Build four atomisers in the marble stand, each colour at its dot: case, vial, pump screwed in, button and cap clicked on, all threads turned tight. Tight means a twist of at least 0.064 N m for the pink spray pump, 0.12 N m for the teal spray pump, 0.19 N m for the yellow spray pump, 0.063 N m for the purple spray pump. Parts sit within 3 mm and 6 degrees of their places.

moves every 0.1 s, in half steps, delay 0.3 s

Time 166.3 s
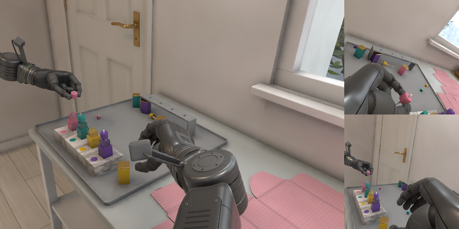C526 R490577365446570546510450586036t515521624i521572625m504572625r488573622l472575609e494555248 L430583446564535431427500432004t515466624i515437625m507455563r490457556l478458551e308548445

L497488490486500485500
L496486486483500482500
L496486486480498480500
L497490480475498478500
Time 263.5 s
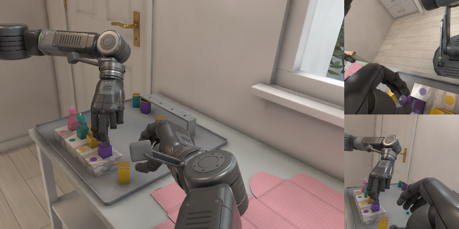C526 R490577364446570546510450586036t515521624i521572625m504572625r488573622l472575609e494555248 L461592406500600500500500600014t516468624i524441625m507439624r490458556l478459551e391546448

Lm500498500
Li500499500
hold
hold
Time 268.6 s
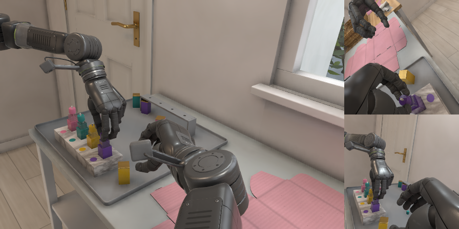C526 R490577364446570547510450586036t515521624i521572625m504572625r488573622l472575609e494555248 L461592406499600500438499579012t515468624i524441625m506441625r490457556l478458551e377544454

L496498501502532499500t500501500i500499500m500499500
L496498501500506500500t500501500i500499500
L496498501502488499500t500502500i500498500m500498500
L498498501500454500500t500502500i500497500m500497500e465490517
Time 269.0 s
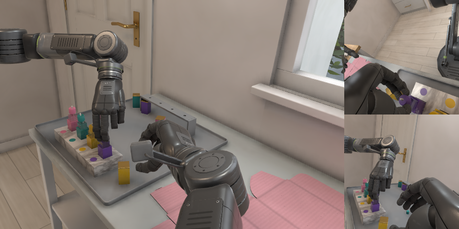C526 R490577364446570546510450586036t515521624i521572625m504572625r488573622l472575609e494555248 L462592406500600499495501600013t515468624i524440625m506440625r490457556l478458551e390549449

L498498501502424499500t500503500i500496500m500496500
L496498501500402500500
L496498501500394500500i500498500m500497500r500500503l500501501e429468527
L498498501499398498500i500498500r500500504l501502505e443450519
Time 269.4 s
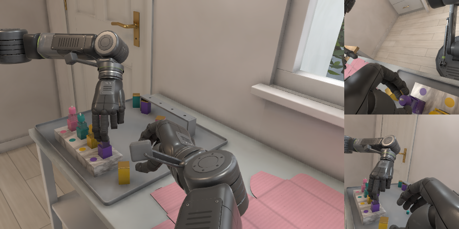C526 R490577364446570547510450586036t515521624i521572625m504572625r488573622l472575609e494555248 L462592406500600500488500599018t515471624i524438625m506438625r490457556l478458551e388549449

L498496499499406498500r500504505l500501504
L498498499499412498500r500502505l500501503
L498498499498416499500r500500503l501502503e495452497
L498498499500418500500r500499503l501502503
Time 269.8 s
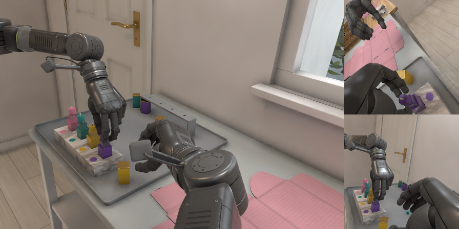C526 R490577364446570547510450586036t515521624i521572625m504572625r488573622l472575609e494555248 L461592406499600501429499571023t515473624i524435625m506434625r490457559l478460552e375543455

L498496501500414500500r500500502
L498496501500406500500l500500502
L500496500499398498500r500501501
L500498500499390498500r500501501l500499501e581490468
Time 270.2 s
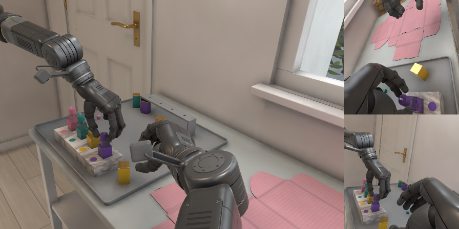C526 R490577364446570546510450586036t515521624i521572625m504572625r488573622l472575609e494555248 L461592406500600500403500522024t515473624i524434625m506434625r490459564l479462557e373534455

L500498500500382500500
L498498501500380500500e604492446
L498498499501380502500t500497500i500502500m500503500e602496440
L496498499502388501500t500495500i500504500m500505500e589478437
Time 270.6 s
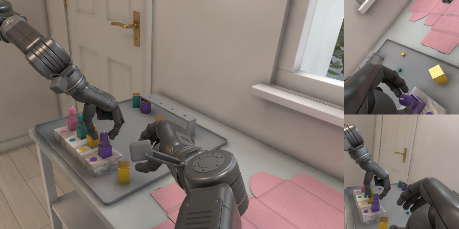C526 R490577364446570546510450586036t515521624i521572625m504572625r488573622l472575609e494555248 L461592406500600499409500459024t515473624i524434625m506434625r490460565l478462559e382532451

L496498499502402501500t500495500i500504500m500505500e572462437
L496498501502432501500t500498500m500501500e547464452
L498498501501464502500t501494498i499503499m500503499
Lt502485495i499507498m500507497r500499498l501499498
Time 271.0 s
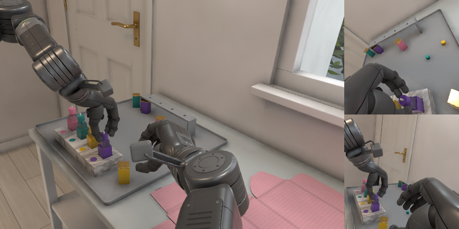C526 R490577364446570546510450586036t515521624i521572625m504572625r488573622l472575609e494555248 L461592406501600499463500407019t515470624i524436625m506436625r490460566l478461559e400530441

L498498501498496501500t503477491i498511496m499511495r500500497
L498498501t502478491i498512496m499511495r500500497l501500497
Lr500500497l500500498
Lt502479492i498512496r500500497l500500498
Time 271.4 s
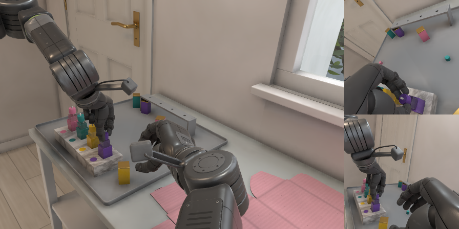C526 R490577364446570547510450586036t515521624i521572625m504572625r488573622l472575609e494555248 L461592406500600500494500400013t515466624i524438625m506439625r490460565l479461559e407526435

L496498499500502500500r500500497l500500498
L496498501500506500500t502480492r500500497l500499498
L498498501500528500500t502481493i498510497m500510496l500499498
L498498501499558498500t502482494m500509496r500499498l500499498
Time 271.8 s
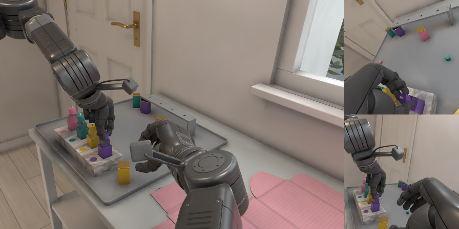C526 R490577364446570547510450586036t515521624i521572625m504572625r488573622l472575609e494555248 L461592406500600500494500400011t515465623i524439625m506440625r490460561l479460555e407526435

L496498501499588498500t502483494i498509497m500508496r500499498l500499498e441484542
L496498501500606500500t502485495m500508497
L496498501500616500500t501486495i499508497m500507497r500499499l500499499
L498498499500620500500m500506497e403506555
